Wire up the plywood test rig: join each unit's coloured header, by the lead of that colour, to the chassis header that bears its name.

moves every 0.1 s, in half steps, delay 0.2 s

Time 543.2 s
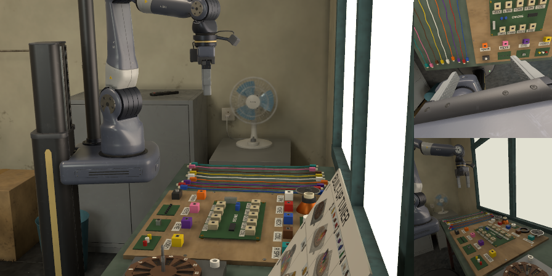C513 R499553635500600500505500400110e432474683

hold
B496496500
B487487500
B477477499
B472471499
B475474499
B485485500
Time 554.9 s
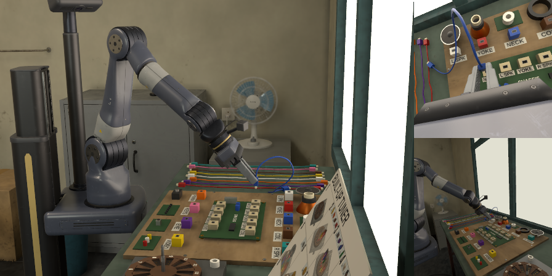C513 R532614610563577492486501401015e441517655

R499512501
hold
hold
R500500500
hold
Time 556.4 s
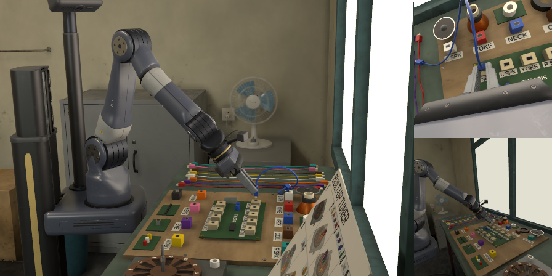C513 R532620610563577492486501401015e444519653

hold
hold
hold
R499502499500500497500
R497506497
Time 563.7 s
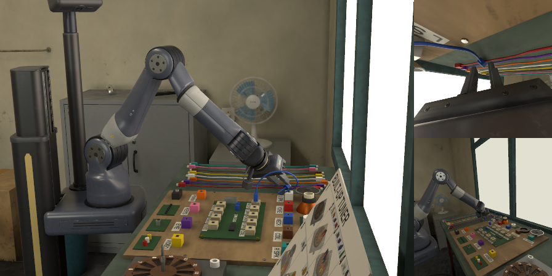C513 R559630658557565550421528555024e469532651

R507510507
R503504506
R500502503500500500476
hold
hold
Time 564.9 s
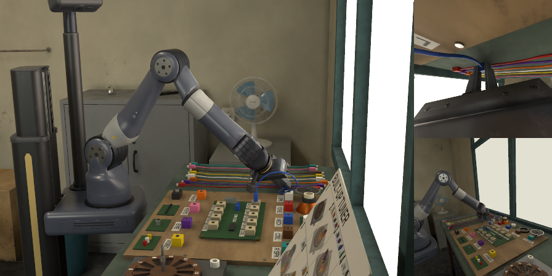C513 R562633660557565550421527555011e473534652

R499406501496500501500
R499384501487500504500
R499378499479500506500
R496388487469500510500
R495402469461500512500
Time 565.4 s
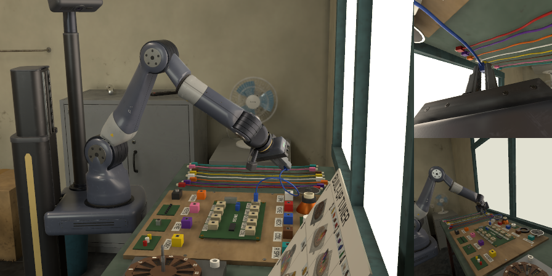C513 R562614660556568547421529554011e462526656

R492420436454500516500
R489438406450500520500
R486456386450500523500
R485470376448498524500
R484480372447498528500
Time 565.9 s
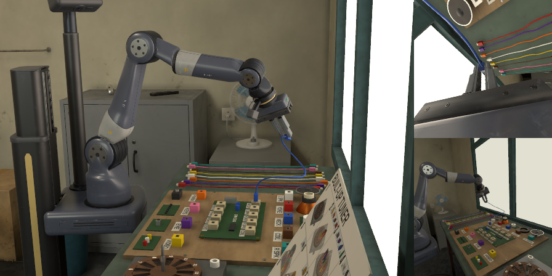C513 R560588647546587517416536541011e454521661

R483486371448498530500
R484492369450496531500
R484498369451496532500
R485510374452498534500
R485522379454498535500
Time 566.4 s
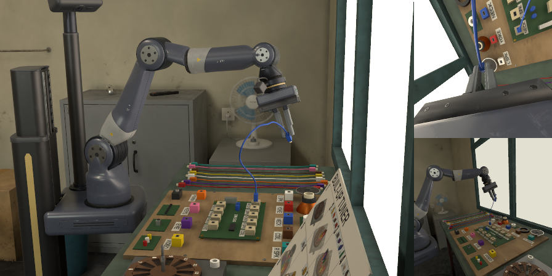C513 R556582612522594473407529523011e463526656

R487540402462498533500
R489558430471498527500
R494584462477498522500
R498602489483500516500
R500606500490500510500
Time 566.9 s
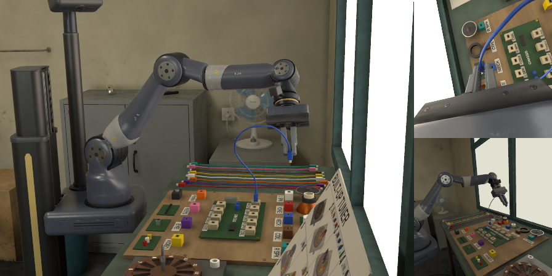C513 R553589584496580440401507515011e476538650

R497596500
R497574500
R499554501
R499530501
R497514500
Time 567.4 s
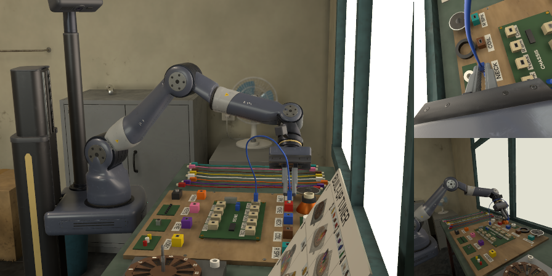C513 R552615582490574433401500514011e483545649

hold
hold
hold
hold
R499498501
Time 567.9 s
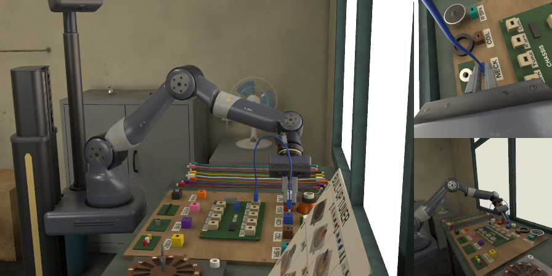C513 R552620582490574434401500514011e484546649

R497500500
R494504500
R493508498
R496506498
R497508500
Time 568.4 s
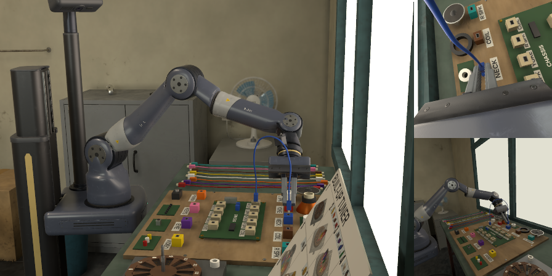C513 R552621582491574434401500514011e484546649

R497508500
R499512501
R499518501
R499526501
R499534501
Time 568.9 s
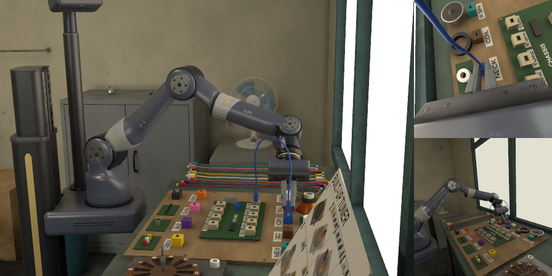C513 R552622582491573433401500514011e484547648

R499534501
hold
R499522501
R497512500
R497504500
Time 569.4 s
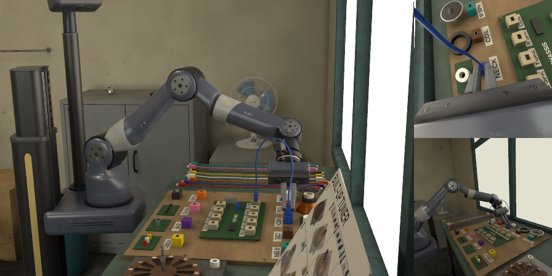C513 R552624582491573432401501514011e485547648

R499498501
R499494501
hold
hold
R499494501500500500510
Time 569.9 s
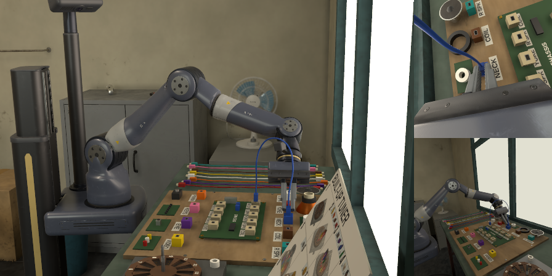C513 R552624582490574434401500514011e484547648

R499494501500500500509
hold
hold
R498496504500500500504
R498488510
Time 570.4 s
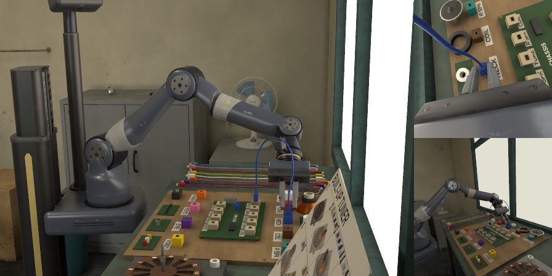C513 R552623582490574434401500514020e484547648

R501468524
R504440543
R506414553499498501500
R504396551501498504500
R500398538507496510500
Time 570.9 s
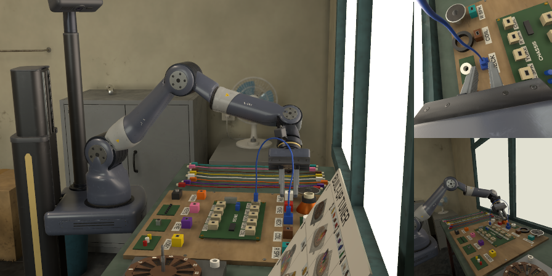C513 R553614589490574434401500514024e483544651

R492410527508492517500
R475428532512486527500
R455448554520482536500
R436466574527474543500
R425480587531468548500
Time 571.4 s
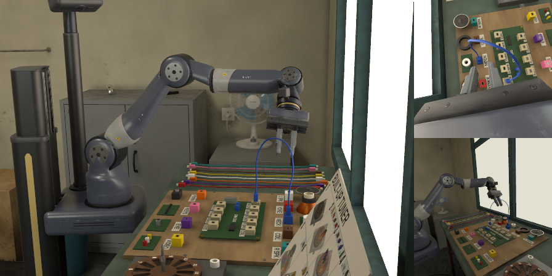C513 R550590600483577439402482504024e479538657

R419490592535462546500
R418498597541460541500
R416504598544460538500
R419508595546460537500
R418512594549462534500
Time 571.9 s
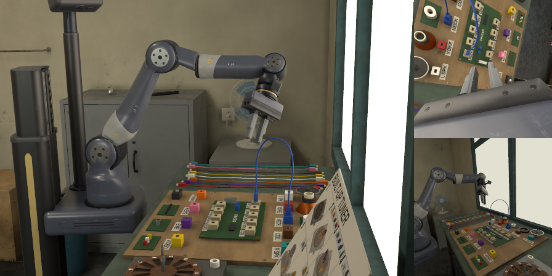C513 R530586625468584457422451462024e467528664

R418518594553464533500
R418528591556466533500
R421538588557468531500
R423548584560470529500
R426560576560472526500
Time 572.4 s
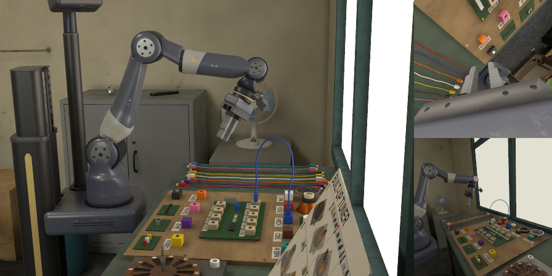C513 R508591650451586484459462417024e455521668

R429576567552478523500
R437590556539486521500
R448594544526492522500
R461588529514496517500
R473574515505500514500
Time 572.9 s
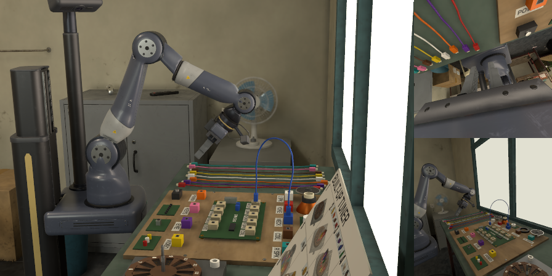C513 R489611669433574510483498401024e456521669

R481556507502500514500
R489538502501500510500
R493520501
R497508500500500500500
hold
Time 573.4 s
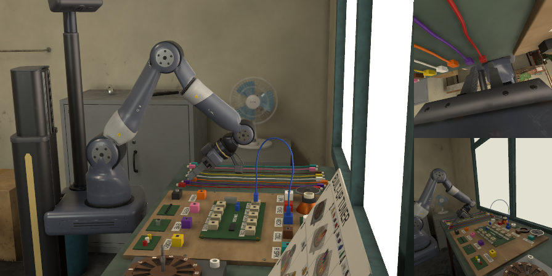C513 R484627672424564512484500401024e469528669

hold
hold
R493504498
R487510498500498500500
R482514501
R477518502
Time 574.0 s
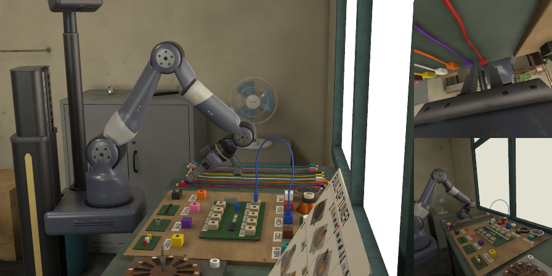C513 R483629672424564512485500401024e470529669

R477518502
R480514502
R489508502
R494504500
hold
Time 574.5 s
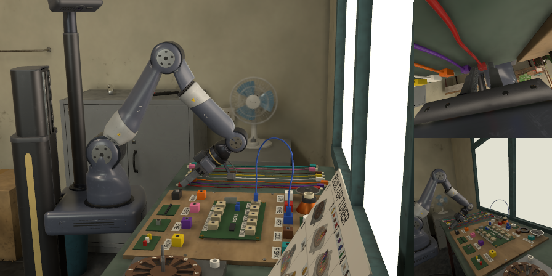C513 R478633673424564511485500401024e470529670

hold
R499500501500500500476
hold
hold
R499500499
hold
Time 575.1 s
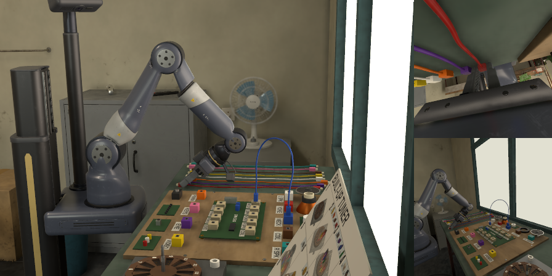C513 R477633673424564511486500401016e470529670

hold
R499490499
R499474499
R497442500500500497500
R499410501500500494500
R500388500499500487500
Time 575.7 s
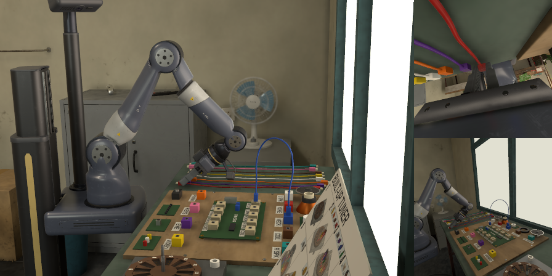C513 R477631673424564511485500401015e468528670

R499380499498500480500
R497374500497502470500
R499372499494502462500
R500374494494500456500
R505380487494500456500
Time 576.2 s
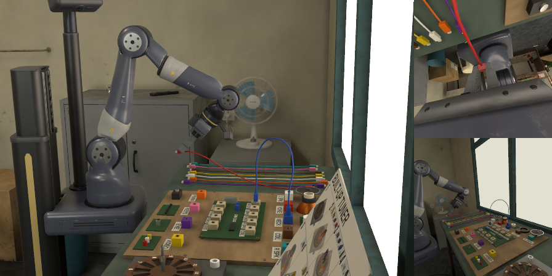C513 R478601673436576510485501401015e441515671

R518396467494500459500
R533416444493500460500
R548446419490500463500
R557474403490498466500
R563498394492498469500
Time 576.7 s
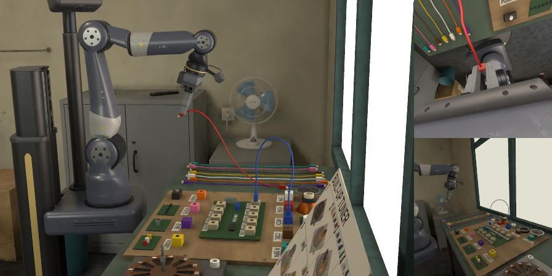C513 R481571666472596505485501401015e414512673

R564514393494500470500
R564526393494500467500
R563534394495500466500
R561540396495500463500
R561544396494500459500
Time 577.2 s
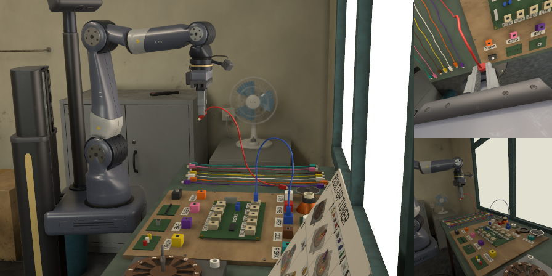C513 R498571638502600499485499401015e419512672

R560546397493500457500
R560550397493502457500
R560552400493502457500
R560554400494500459500
R554558405495500466500
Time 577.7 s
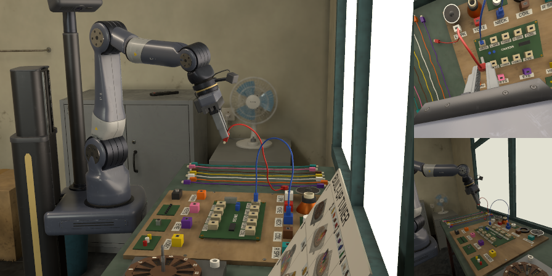C513 R514582610538592495485500401015e427513665

R549566412495502474500
R536572439496502481500
R521578467
R507582487499500496500
R503580497
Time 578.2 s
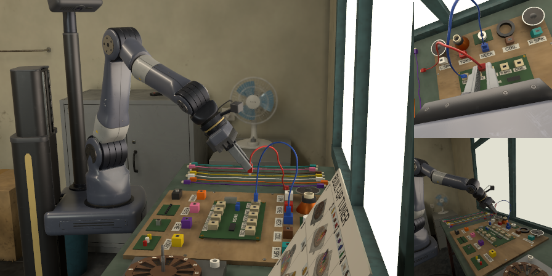C513 R527599586562578491485500401015e439518649

R500568500
R499550501
R499530501
R499514501
hold
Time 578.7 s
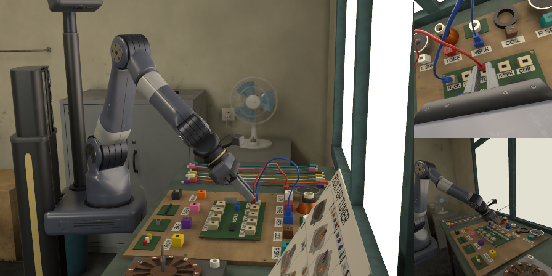C513 R529618584564577491486500401015e446523641

hold
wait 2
R500506503
R500510506
R500510503
R500508500
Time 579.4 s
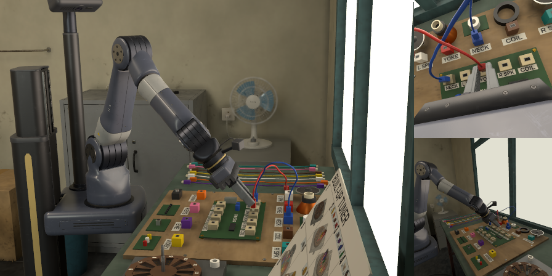C513 R528620585564577491486500401015e446523640

R500508500
R500508500
R500516500
R500522500
R500528500
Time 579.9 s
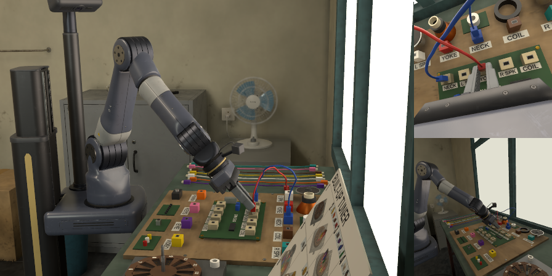C513 R528623585564576491486500401015e447524639

R500532500
R500530500
R500528500
R500518500
R500510500
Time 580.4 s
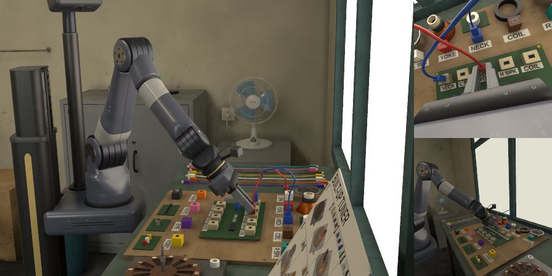C513 R528624585566575490486499401015e448525638

R500502500
R500496500
hold
hold
R499496501500500500510
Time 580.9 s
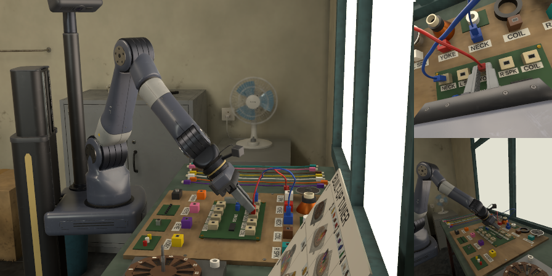C513 R529624585564577491486500401015e448525639

R499496501500500500509
hold
hold
R497498500
R493492501
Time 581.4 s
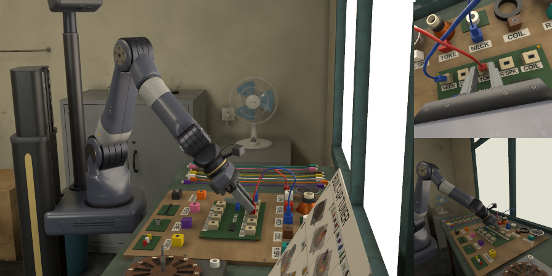C513 R528624585563577491486500401025e448524639

R486482502
R469456505
R453428509
R450404508504502499500
R457394507510506502500
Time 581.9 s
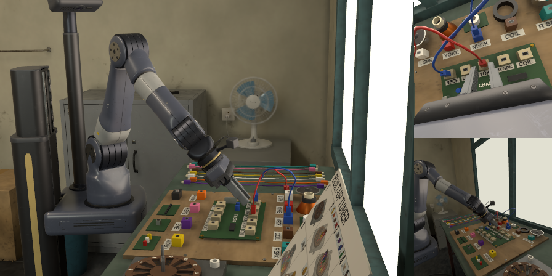C513 R523617586563577491486500401024e444522642

R477402511520510506500
R501414518529516511500
R527436538539522515500
R545456562545528518500
R556476577552532523500
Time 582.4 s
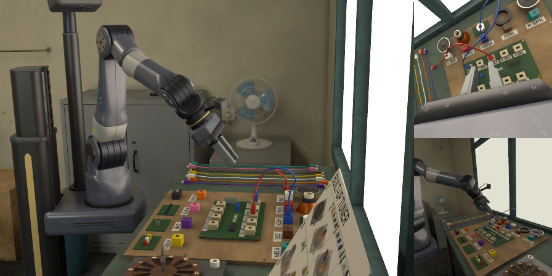C513 R518591590559581498475516405024e433516653

R562488587553536527500
R565500587551538531500
R565504590549540534500
R562512587546540537500
R561516588543540539500
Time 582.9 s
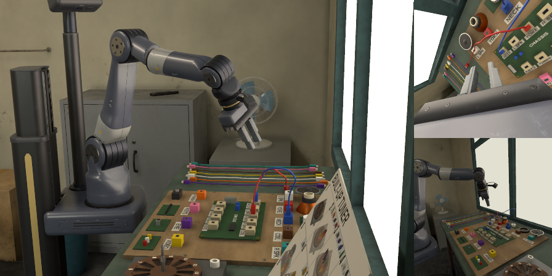C513 R534587612540589522439544435024e443519651

R560526587540540542500
R557536584538540544500
R554550581537540548500
R549562575530536549500
R540580569524530543500
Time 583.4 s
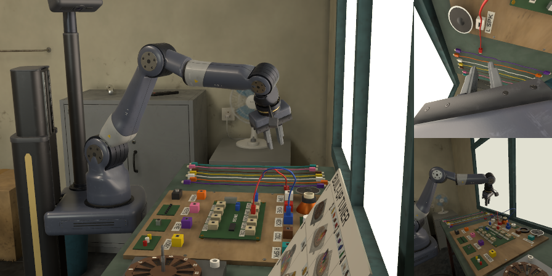C513 R551594635517587545406529480024e464529648

R531590559516522532500
R520592544509514519500
R512582530
R504564519501502501500
R501544510
